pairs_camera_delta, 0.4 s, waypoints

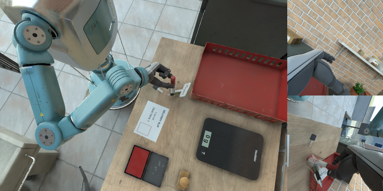R 105 -54 610, 85 36 38, 13 -84 52, 11, tips 16 28 125, 15 62 126, 6 45 63. L 95 -325 389, 2 98 -19, -99 4 13, 96, tips 15 12 123, 21 -106 124, 4 -106 125. Camera 679, -9 -33 -94

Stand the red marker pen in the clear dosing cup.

R: position x=+0 y=+0 z=+0 grip=+7 thumb thumb_x=-1 thumb_y=-3 thumb_z=-1 index index_x=+0 index_y=+7 index_z=-1 middle middle_x=+0 middle_y=-1 middle_z=+5 | L: position x=+0 y=+0 z=+0
